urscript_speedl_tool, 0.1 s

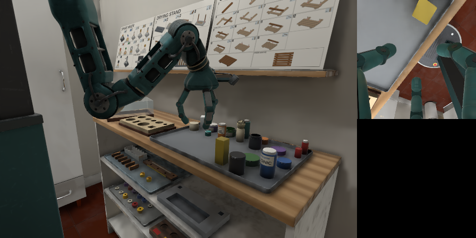R 64 157 581, 0 100 1, -72 1 -69, 70, tips 0 -43 153, 37 22 152, -38 22 152. Camera 287, 0 25 97, 100 1 0

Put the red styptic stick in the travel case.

speedl(in_tool([0.001, 0.000, 0.092, 0.00, 0.00, 0.00]), a=5)
rq_move(133)
set_thumb([0.000, 0.000, 0.000])
set_index([0.000, 0.000, 0.000])
set_middle([0.000, 0.000, 0.000])
